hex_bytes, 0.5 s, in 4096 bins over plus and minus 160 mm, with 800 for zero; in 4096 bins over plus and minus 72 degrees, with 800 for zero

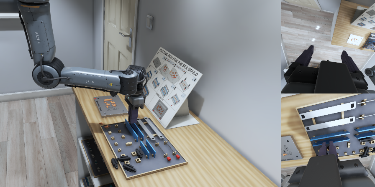R 10 593 950, 0 100 -1, 40 -1 -92, 11. L -208 110 1576, 0 100 0, 40 0 -91, 94. Base. Camera 665, 3 44 90, 100 -8 0

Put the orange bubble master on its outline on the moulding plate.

7961948167FB805812E7A800800800800800800000800800800
